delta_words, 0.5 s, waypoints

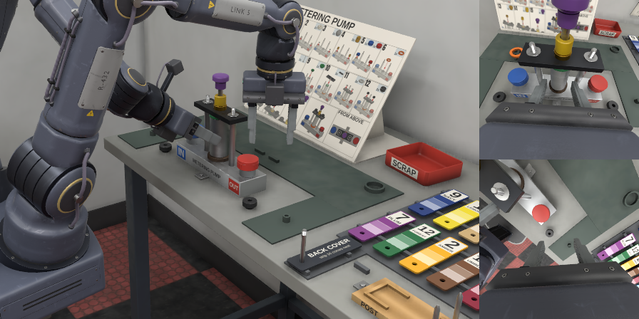R 73 482 1154, 0 100 0, 100 0 -1, 58. L -53 530 1267, 66 57 49, 60 0 -80, 48. Base. Camera 620, 1 42 91, 100 -3 0

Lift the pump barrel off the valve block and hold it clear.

R right 0 L right 27 down 5 away 21 tipaway 0 B500500500
